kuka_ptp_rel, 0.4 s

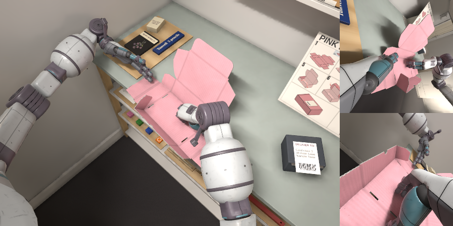R joints 88 17 -54 91 64 -74 -38, 768 121 826, 25 -2 -97, -1 100 -2, 80, tips 21 8 153, 30 108 154, 6 108 154. L joints 82 49 -29 49 120 -112 16, 710 472 905, -66 -75 -9, -67 53 51, 35, tips 72 -128 92, 38 -177 119, 6 -190 125. Torso joints 355. Base. Camera 339 -284 1780, 35 45 -82, 72 -69 -7

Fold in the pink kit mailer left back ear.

R: PTP_REL {A1 0.01, A2 0.00, A3 -0.01, A4 0.05, A5 -0.03, A6 -0.01, A7 0.05}
R: GRIP(78.2)
L: PTP_REL {A1 6.82, A2 -6.64, A3 -1.48, A4 -13.67, A5 -2.96, A6 0.19, A7 4.09}
